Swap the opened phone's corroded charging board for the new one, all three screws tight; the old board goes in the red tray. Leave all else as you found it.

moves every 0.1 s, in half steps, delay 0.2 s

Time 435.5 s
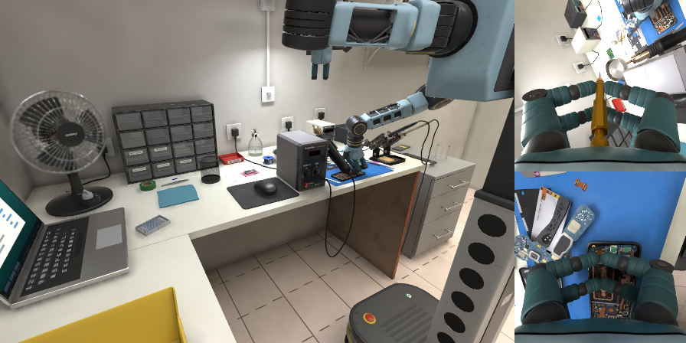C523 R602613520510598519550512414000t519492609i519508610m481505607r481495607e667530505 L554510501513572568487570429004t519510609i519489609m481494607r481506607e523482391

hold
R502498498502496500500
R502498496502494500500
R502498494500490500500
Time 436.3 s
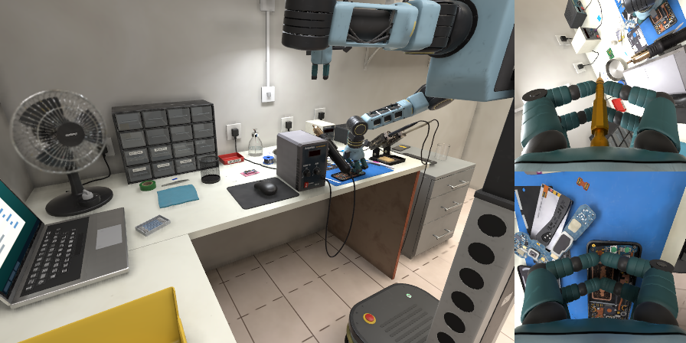C523 R602614520509598520554512417000t519492609i519508609m481505607r481495607e668530505 L554510501513572568487570429004t519510609i519489609m481494607r481506607e523482391

R500498496500490500500
R500498494500492500500
R500498496500494500500
R502498496
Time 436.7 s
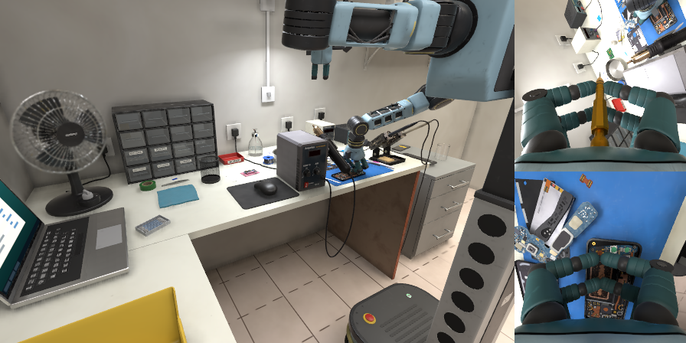C523 R601613519508598520558512419000t519492609i519508609m481505607r481495607e668530505 L554510501513572568487570429004t519510609i519489609m481494607r481506607e523482391

hold
hold
hold
R502498500498500498500t500507496i500486485
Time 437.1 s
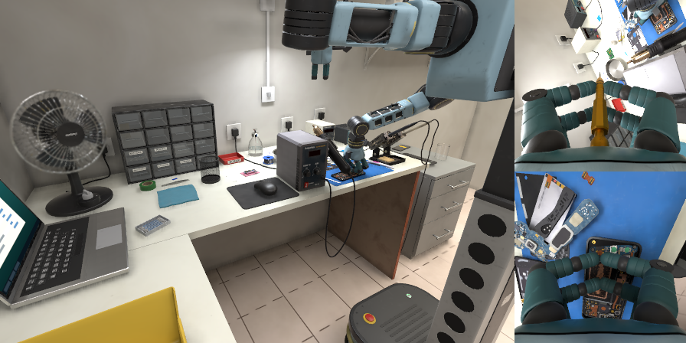C523 R601613519508598521560512421000t519492609i519508609m481505607r481495607e668530505 L554510501513572568487570429004t519510609i519489609m481494607r481506607e523482391

R502498500494500496500
R502498498492502495500
R502498498492502495500
R502498498494498496500i500488488
R502498498498494498500
